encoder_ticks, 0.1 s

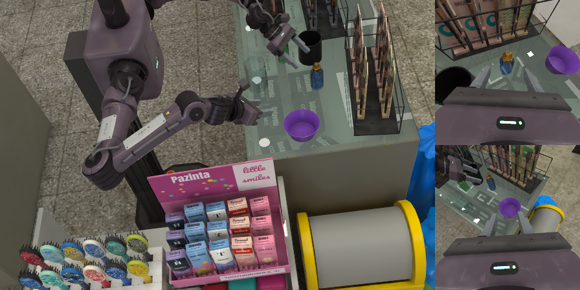R joints 60 99 -41 126 -51 18 -86, 483 -281 1284, 59 49 -64, 64 -77 0, 44. L joints 57 37 -54 102 -55 -36 -90, 622 40 1150, 65 -40 -65, -52 -85 1, 73. Torso joints 868. Camera 547 -1291 2503, -13 58 -80, 99 -1 -17
2725,3171,1583,3481,1470,2257,1068,44,2697,2466,1439,3203,1427,1643,1024,73,868

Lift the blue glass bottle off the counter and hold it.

2725,3171,1583,3481,1470,2257,1068,44,2680,2432,1398,3127,1521,1648,943,69,868
